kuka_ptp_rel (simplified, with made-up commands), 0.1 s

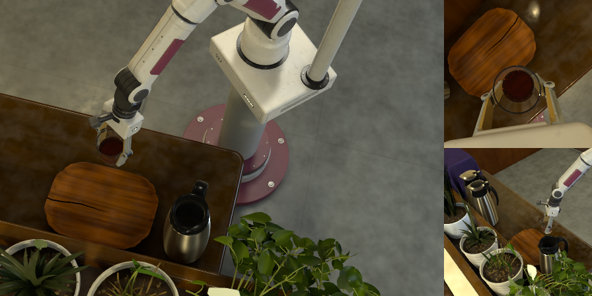R joints -7 31 106 5 23 -11, 597 82 88, 32 8 -94, 23 -97 0, 77. Camera 849 749 1679, -30 -29 -91, -84 53 10

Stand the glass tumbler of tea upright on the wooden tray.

PTP_REL {A1 -0.11, A2 2.89, A3 -5.70, A4 0.73, A5 3.20, A6 -2.75}
GRIP(55.6)
